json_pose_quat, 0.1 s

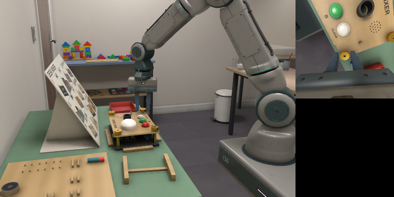R 395 -334 76, 0 0 -100, 95 -32 0, 31. Base. Camera 640 666 423, -25 -93 -29, -97 26 0
{"arm": {"position": [0.395, -0.334, 0.076], "rotation": [0.001, 0.814, 0.581, 0.000], "gripper": 0.031}, "base": [0.000, 0.000, 0.000]}

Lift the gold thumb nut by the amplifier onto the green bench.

{"arm": {"rotation": [0.001, 0.938, 0.347, 0.000]}}
